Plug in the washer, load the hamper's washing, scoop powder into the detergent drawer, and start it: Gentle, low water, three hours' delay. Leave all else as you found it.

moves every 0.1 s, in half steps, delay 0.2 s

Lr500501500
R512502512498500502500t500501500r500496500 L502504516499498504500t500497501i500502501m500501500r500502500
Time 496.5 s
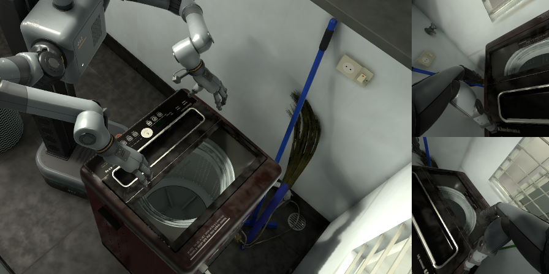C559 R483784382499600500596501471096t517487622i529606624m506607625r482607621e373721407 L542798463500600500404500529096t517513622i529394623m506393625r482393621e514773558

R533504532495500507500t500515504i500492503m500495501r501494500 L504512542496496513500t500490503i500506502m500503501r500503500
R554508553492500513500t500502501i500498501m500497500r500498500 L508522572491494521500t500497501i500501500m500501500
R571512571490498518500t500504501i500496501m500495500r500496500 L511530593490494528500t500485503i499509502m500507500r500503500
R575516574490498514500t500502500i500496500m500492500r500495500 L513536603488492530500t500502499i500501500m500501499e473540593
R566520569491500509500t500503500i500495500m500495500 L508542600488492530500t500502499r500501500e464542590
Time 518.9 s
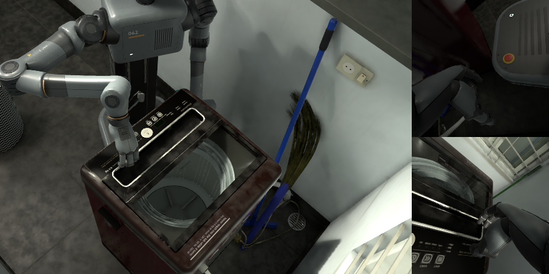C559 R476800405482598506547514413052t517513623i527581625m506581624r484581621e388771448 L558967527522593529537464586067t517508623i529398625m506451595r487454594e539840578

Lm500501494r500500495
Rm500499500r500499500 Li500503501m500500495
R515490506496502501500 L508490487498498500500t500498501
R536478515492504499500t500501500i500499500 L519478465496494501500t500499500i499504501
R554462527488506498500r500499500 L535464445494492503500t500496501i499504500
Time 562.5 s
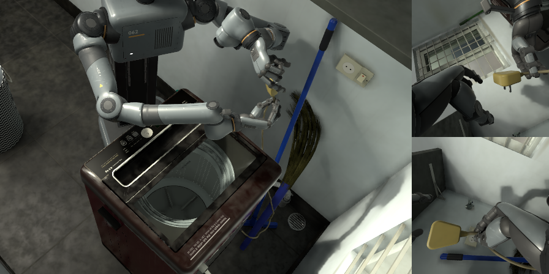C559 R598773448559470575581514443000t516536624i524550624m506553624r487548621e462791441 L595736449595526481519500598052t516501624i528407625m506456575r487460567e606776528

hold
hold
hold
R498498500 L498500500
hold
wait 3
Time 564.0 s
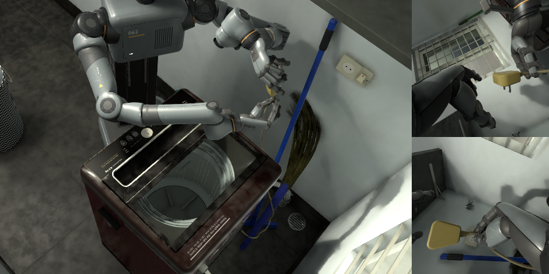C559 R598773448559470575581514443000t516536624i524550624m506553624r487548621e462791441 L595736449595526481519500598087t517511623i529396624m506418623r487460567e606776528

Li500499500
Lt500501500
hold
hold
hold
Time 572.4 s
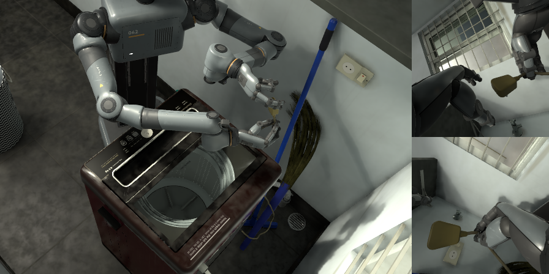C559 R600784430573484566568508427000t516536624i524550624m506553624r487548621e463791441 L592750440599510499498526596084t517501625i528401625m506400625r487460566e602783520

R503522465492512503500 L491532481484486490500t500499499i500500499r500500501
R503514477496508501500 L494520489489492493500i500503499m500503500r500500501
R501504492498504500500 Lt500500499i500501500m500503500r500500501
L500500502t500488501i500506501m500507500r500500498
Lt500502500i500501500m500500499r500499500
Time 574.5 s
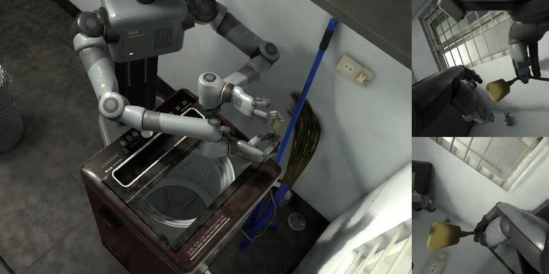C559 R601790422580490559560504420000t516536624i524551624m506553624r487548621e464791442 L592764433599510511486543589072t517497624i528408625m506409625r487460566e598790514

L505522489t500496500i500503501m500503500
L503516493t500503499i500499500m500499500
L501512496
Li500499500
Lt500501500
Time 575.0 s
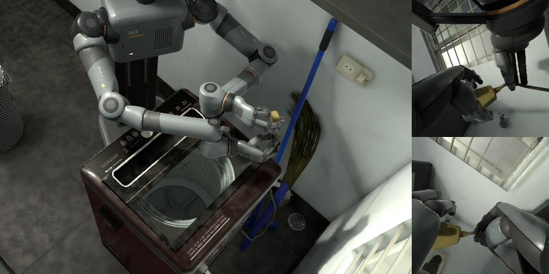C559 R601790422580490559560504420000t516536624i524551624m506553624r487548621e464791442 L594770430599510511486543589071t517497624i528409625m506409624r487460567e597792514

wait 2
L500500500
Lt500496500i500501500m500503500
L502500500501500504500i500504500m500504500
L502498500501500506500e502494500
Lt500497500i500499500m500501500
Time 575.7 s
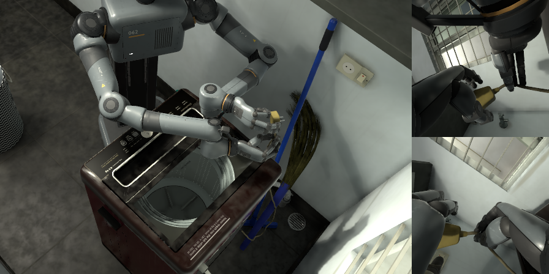C559 R601790422580490559560504420000t516536624i524551624m506553624r487548621e464791442 L594771430599512511485542589067t517495623i527411625m506412624r487460567e597792514

L500498502500500502500t500490500i500502500m500504500r500500498
Lt500499500i500501500m500501500r500500501
Lt500502500r500500501
Lt500498500i500501500m500503500r500500501
Lt500495500i500504500m500505500
Lm500505500
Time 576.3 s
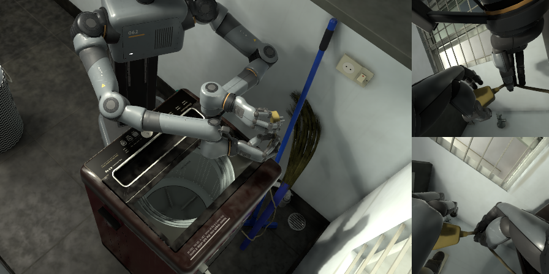C559 R601790422580490559560504420000t516536624i524551624m506553624r487548621e464791442 L594770430599513511485542590062t517492624i527412625m506414624r487460567e597791514

Lt500496500i500504500m500505500
Lt500496500i500504500m500505500
Li500504500m500505500
Lt500497500i500505500m500505500
Lt500497500i500505500m500505500
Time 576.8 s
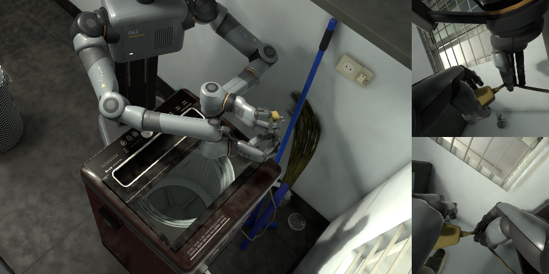C559 R601790422580490559560504420000t516536624i524551624m506553624r487548621e464791442 L594770430599513511485542590048t517485624i527418625m506422625r487460567e597791514

Lt500501500i500505500m500499500
Li499506500m500499500
Li499506500
Li499506500
Lt500499500i500502500m500501500
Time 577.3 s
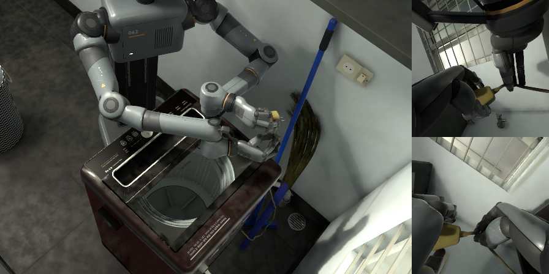C559 R601790422580490559560504420000t516536624i524550624m506553624r487548621e464791442 L594770430599513511485542590043t517485624i526426625m506423625r487460567e597791514

Lt501487498i500506498m500506498r500500498
Lt502474495i499511497m500512497r500500497
Lt502467491i499517495m500515495r500500497
Lr500500497
Lt503468491i499518495m500516495r500500497
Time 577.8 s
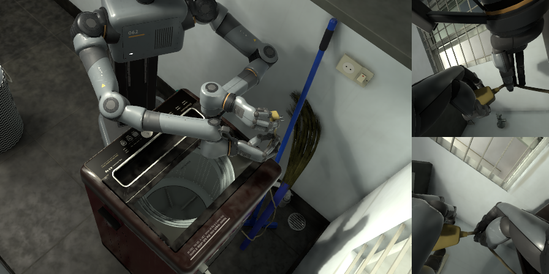C559 R601790422580490559560504420000t516536624i524550624m506553624r487548621e464791442 L594770430599513511485542590038t517482623i526429625m506426624r487460565e597791514

Lr500500497
Lr500500497
hold
Lr500499497
hold
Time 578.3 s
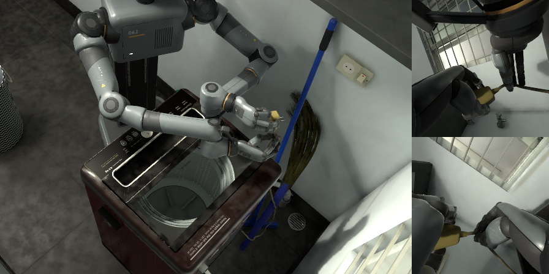C559 R601790422580490559560504420000t516536624i524550624m506553624r487548621e464791442 L594770430599513511485542590037t517482623i526429625m506426624r487460560e597791514

L498498500
Lr500499499
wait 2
Rt505534483i499483491m500491495r500502500
Rt502514494i500500498m500504499r499513501
Rt501489499i502519500m500516500r498524502
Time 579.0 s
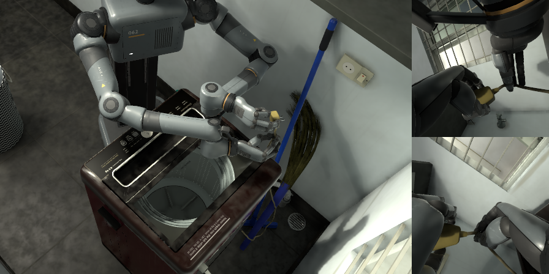C559 R601790422580490559560504420000t516536624i524551624m506553624r487549621e464791442 L594770430599513511485542590037t517482623i526429625m506426624r487458557e597791514

Rt500479501i502521501m500521501r498525501
Rt500474501i502525500m500519501r499514499
Rt500486500i501513500m500510500r499507498
Rt500496500i500505500m500503500
hold
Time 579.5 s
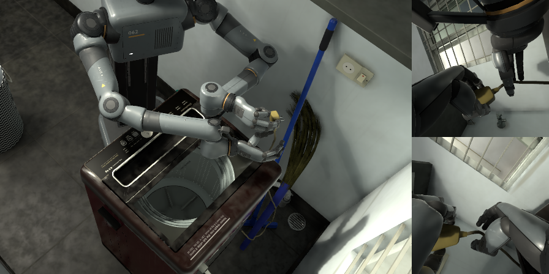C559 R601790422580490559560504420045t517516623i526577624m506577624r485575621e464791442 L594770430599513511485542590037t517482623i526429625m506426624r487458557e597791514

hold
Rt500501500
hold
hold
hold
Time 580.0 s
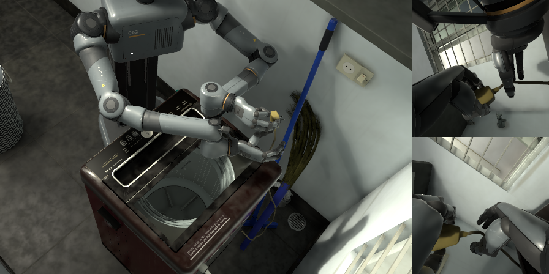C559 R601790422580490559560505420044t517517624i526577625m506577625r485577621e464791442 L594770430599513511485542590037t517482623i526429625m506426624r487458557e597791514

hold
hold
R498500502
hold
hold
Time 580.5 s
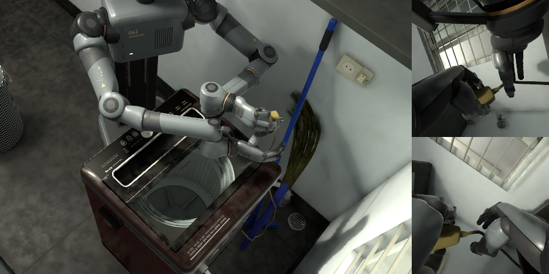C559 R601790422580490559560504420044t517517623i526577625m506577625r485577621e464791442 L594770430599513511485542590037t517482623i526429625m506426624r487458557e597791514

hold
hold
R489500492t500498500i500501500m500502500r500502500
R475502481
R459504469m500501500 L498498500
R446506461
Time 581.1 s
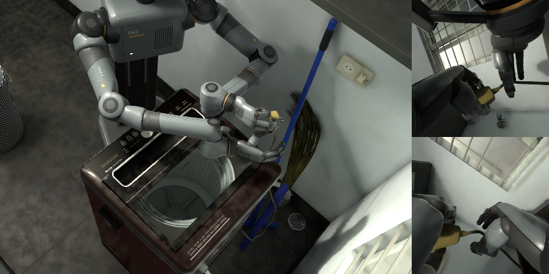C559 R600790421580490559560505420045t517516623i526577625m506578625r485578621e462792441 L595770430599513511485542590037t517482623i526429625m506426624r487458557e597791514

R430508449e448518487
R424508446498498500500t500501500r500499500e444514488
R434504461491496507500
R449500479484494516500i500499500
R454494490479492523500m500499500
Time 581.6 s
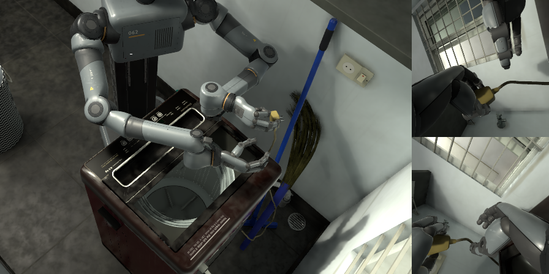C559 R583792409580491559560504420047t517515623i526578625m506578625r485578621e448794438 L594770430599513510485542590037t517482623i526429625m506426624r487458557e597792514

R450494489478492527500m500499500r500499500
R446494489478492527500t500506500i500497500m500498500
R444494490478492527500t500502500i500499500r500499500
R445496494478492529500t500507499i500496499m500498499
R447494495476494530500t500499500i500499500m500499500r500499500
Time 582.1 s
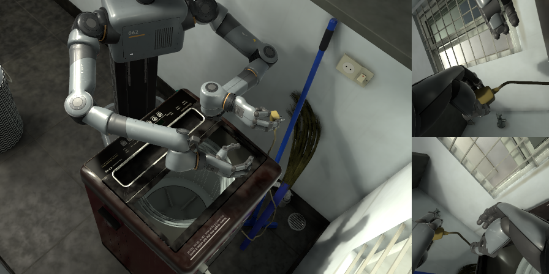C559 R569792406574520564564503424042t517518624i526576625m506577625r485577621e436778432 L594770430599513511485542590037t517482623i526429625m506426624r487458557e597792514

R447494497476494528500r500499500e465430499
R447494497476494528500t500498500m500499500r500498500e464434505
R445494498478496529500t500499500m500499500r500499500
R445494498478496529500m500501500r500499500
R447494499476496528500t500504500i500497500m500499500
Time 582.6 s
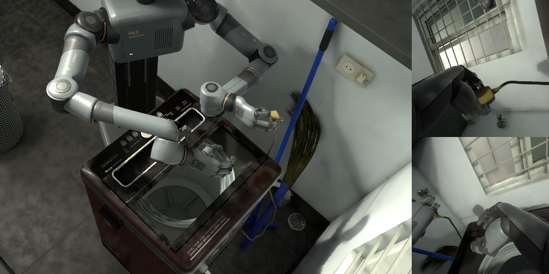C559 R554792404562552559567505426040t517519623i526575625m506575624r485575621e426760432 L594770430599513511485542590037t517482623i526429625m506426624r487458557e597792514

R448494501476496528500t500501500i500499500r500499500
R448494503476498530500t500505500i500497500m500498500r500499500
R448496503478498529500t500500501i500500499r500498500 L502500502
R448498503478498527500t500499500i500501500r500499500e478456517 L516500510502496502500
R448498503476498528500t500499500i500501500m500499500r500499500 L535502517505490505500
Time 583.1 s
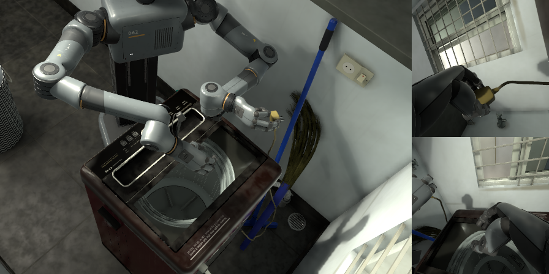C559 R539792404543578546567507426035t517522623i526572625m506574624r485574621e418748436 L594770430599513511485542590037t517482623i526429625m506426624r487458557e597792514

R448496505476498530500 L556504526507484509500
R450498507476498530500t500501500i500498500m500498500r500499500 L570506535510480511500
R450498507476498528500t500506499i500497500m500499500r500499500 L576504540512478510500e516488530
R450498507478500527500t500501500i500499500m500499500r500499500 L579506541512478510500e517486532
R450500507478500527500t500506499i500497500m500499500r500499500 L574504540510478511500e514488530
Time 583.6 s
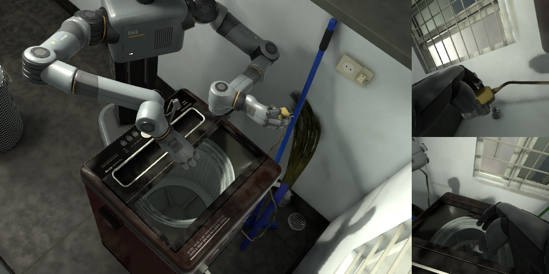C559 R525792404520594528567508426034t517521624i526572624m506572624r485573621e412739441 L607772436595519524471535589037t517482623i526429625m506426624r487458557e601790520

R454500506477500525500t500499500i500499500r500499500 L566506537510480511500
R460500506481500521500t500503500i500498500r500499500 L555504531509484509500
R468500504486500518500t500497500i500501500 L542502522507488505500
R482500503493498511500 L522502513
Rt500497500 L507500503500498502500
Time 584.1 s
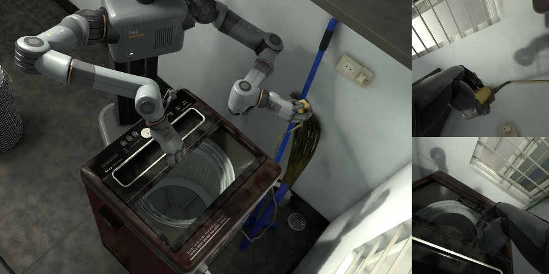C559 R512792405498600508565508424028t517526623i526569624m506571624r485571621e408735444 L625773447588524542453523585037t517482623i526429625m506426624r487458557e603788527

hold
R500500500500500500500
hold
hold
hold
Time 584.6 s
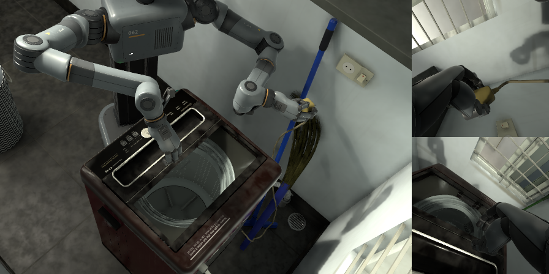C559 R510792405495600507565508424032t517523623i526571625m506571624r485571621e408735444 L627774447587525544451522584037t517482623i526429625m506426624r487458557e604788527

Lt502467490m500515496r500499499
hold
hold
Le489532493
Le476562485
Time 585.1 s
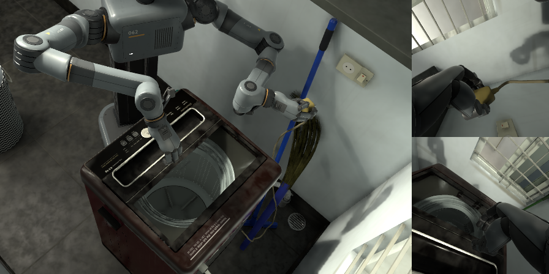C559 R510792405495600507565508425032t517523623i526571625m506571624r485571621e408735444 L627774447587525543451522584037t516481623i526429625m506426625r486457556e603788527

Le467570482
L498500500e463568481
Le458564478
L498500500e452564476
Le446560475
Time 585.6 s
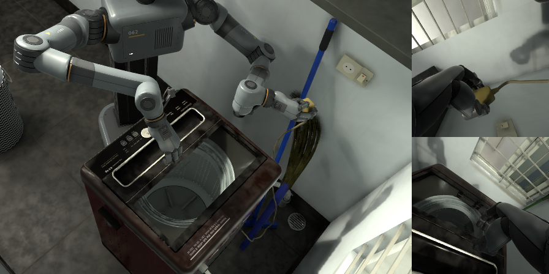C559 R510792405495600507565508425032t517523623i526571625m506571624r485571621e408735444 L627774448587525543451522584037t516481623i526429625m506426625r486457556e595805522

Le446552475
Le466532485
hold
hold
L516500516504496501500
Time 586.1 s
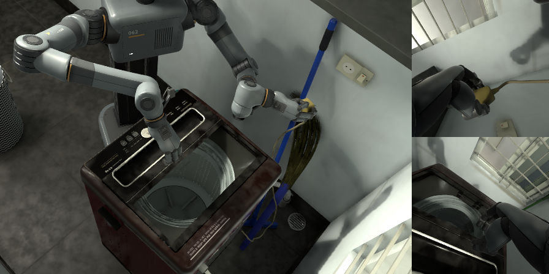C559 R510792405495600507565508425032t517523623i526571625m506571624r485571621e408735444 L627774448586525544451522584037t516481623i526429625m506426625r486457556e585816518

L535502533507490505500
L551504549509482509500
L561506558512478510500
L563508562512478510500
L563508562512478510500
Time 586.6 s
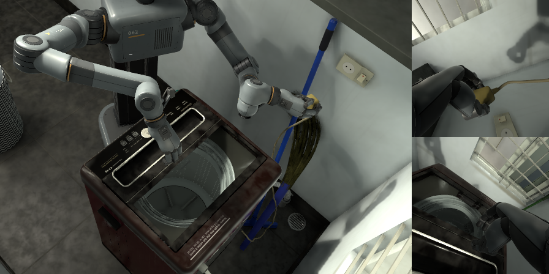C559 R510792405495600507565508425032t517523623i526571625m506571624r485571621e408735444 L635775456581526553442515580037t516481623i526429625m506426625r486457556e587815521

L559506558512478510500t504468491m500516495
L554504551509482509500
L544504542507486509500
L533502534505488505500
L517500520505492503500
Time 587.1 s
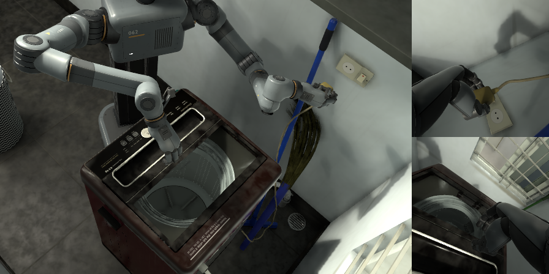C559 R510792405495600507565508425032t517523623i526571625m506571624r485571621e408735444 L650777471567527569428502569037t517481623i526429625m506426625r486457556e591813525

L505500505
L500498498500500500500
hold
hold
hold
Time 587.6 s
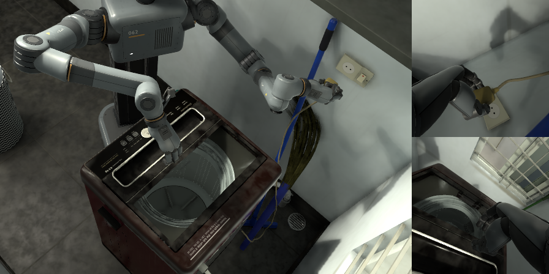C559 R510792405495600507565508425032t517523623i526571625m506571624r485571621e408735444 L653777475563527573425499566037t517481623i526429625m506426625r486457556e591812525

hold
hold
hold
hold
L522500525502500500500
